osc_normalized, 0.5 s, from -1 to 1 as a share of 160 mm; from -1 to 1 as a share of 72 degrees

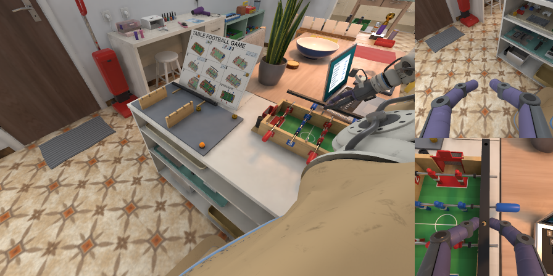R 188 -787 121, 55 10 -83, 18 -98 0, 9, tips 0 -13 145, 0 13 146. L 406 380 96, 63 -44 -64, -57 -82 0, 17, tips 0 17 146, 0 -17 146. Base. Head -40 48. Camera 87 -52 533, 51 -43 -74, -64 -77 0

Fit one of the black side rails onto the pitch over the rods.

[0.001, 0.000, -0.061, 0.000, 0.000, 0.000, 1.00, 0.000, 0.000, 0.000, 0.000, 0.000, 0.000, 0.000, 0.000, 0.000, 0.000, 0.000, 0.000, 0.72, 0.000, 0.000, 0.000, 0.000, 0.000, 0.000, 0.000, 0.000, 0.000, 0.000, 0.000]
